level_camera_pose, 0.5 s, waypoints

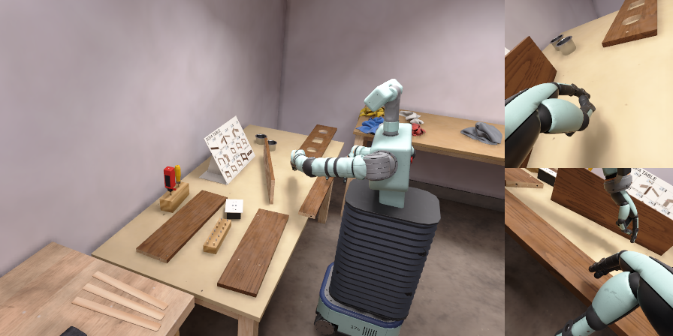R 523 1011 1771, -10 95 -29, -97 -4 22, 81, tips 13 -10 103, 18 89 104, 4 90 105. L 305 1009 1832, 28 95 12, 38 0 -92, 0, tips 27 -65 79, 25 -92 102, 5 -33 54. Base. Camera 1787, 2 47 88, 100 -4 0
R631753693490595471403496522081t500500500i500500500m500500500 L576752708528595512538500408000t500500500i500500500m500500500 B500500500

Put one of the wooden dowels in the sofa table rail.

Li500501501m500500501 B471649502
